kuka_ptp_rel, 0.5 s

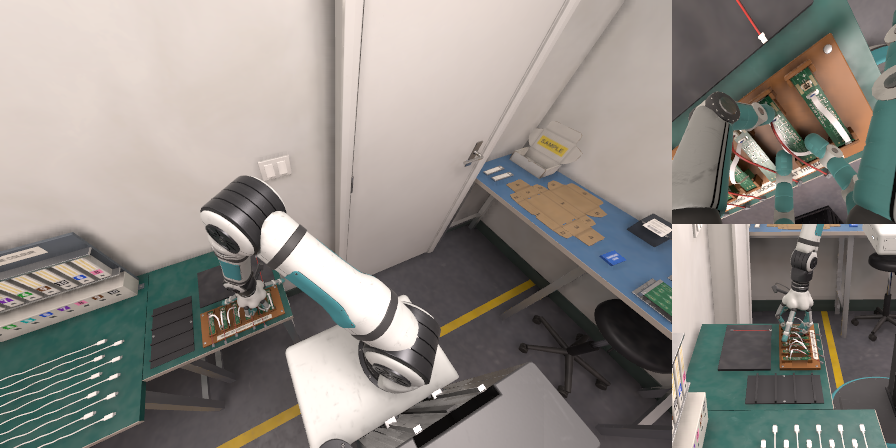R joints -39 50 111 -16 14 -126, 449 297 836, 12 1 -99, -99 -1 -12, 43, tips 0 -28 145, 113 -36 129, 18 25 147, -18 25 147, -113 -37 129. Torso joints 790. Base. Camera 11 157 1731, 58 -25 -77, -40 -92 0

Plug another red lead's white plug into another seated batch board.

PTP_REL {A1 -0.12, A2 1.19, A3 -0.66, A4 -1.33, A5 -0.46, A6 1.52}
GRIP(46.2)
SET_thumb({thumb_x 0.0, thumb_y -3.3, thumb_z 2.0})
